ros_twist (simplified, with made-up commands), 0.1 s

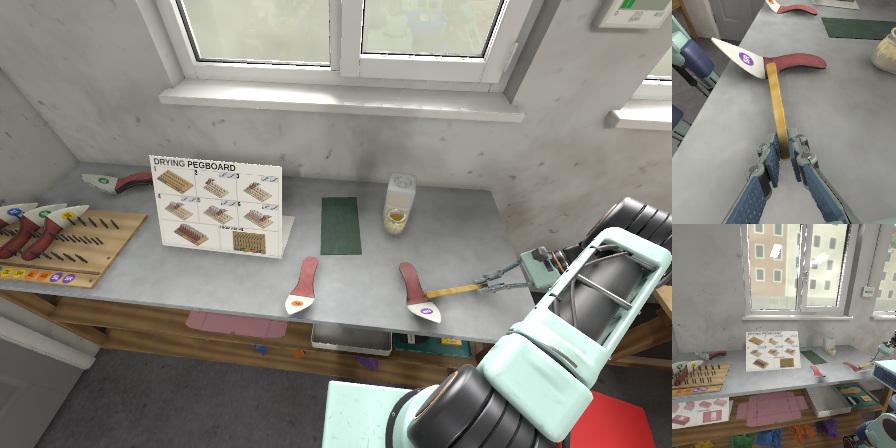R 438 -250 33, -4 74 -68, 93 28 25, 13. Base. Head 6 49. Camera -2 142 763, 66 7 -75, 10 -99 0

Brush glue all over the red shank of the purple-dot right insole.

twist: {linear: {x: -0.030, y: 0.096, z: 0.003}, angular: {x: 0.00, y: 0.00, z: 0.00}}
gripper: {position: 0.009}
cmd_vel: {linear: {x: 0.000, y: 0.000}, angular: {z: 0.00}}
head: {pan: 0.00, tilt: 0.00}
